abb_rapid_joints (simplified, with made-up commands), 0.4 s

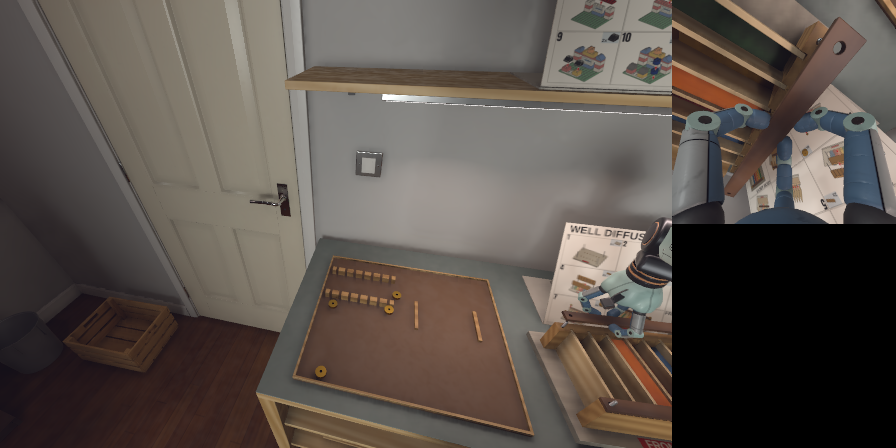R joints 28 49 59 0 65 -33, 569 -320 995, 1 -5 -100, 100 9 0, 25, tips 0 -24 132, 16 10 131, -16 10 131. Torso joints 307. Base. Camera 55 229 1573, 78 18 -60, 22 -98 0
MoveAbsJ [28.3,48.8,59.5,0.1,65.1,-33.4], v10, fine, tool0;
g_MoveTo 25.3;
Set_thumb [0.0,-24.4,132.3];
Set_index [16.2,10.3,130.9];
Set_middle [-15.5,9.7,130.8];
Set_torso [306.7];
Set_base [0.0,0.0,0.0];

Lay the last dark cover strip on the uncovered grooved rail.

MoveAbsJ [28.3,48.3,63.0,0.0,61.4,-34.0], v40, fine, tool0;
g_MoveTo 10.3;
Set_thumb [0.0,-13.9,126.2];
Set_index [15.1,3.5,128.7];
Set_middle [-15.3,1.8,128.3];
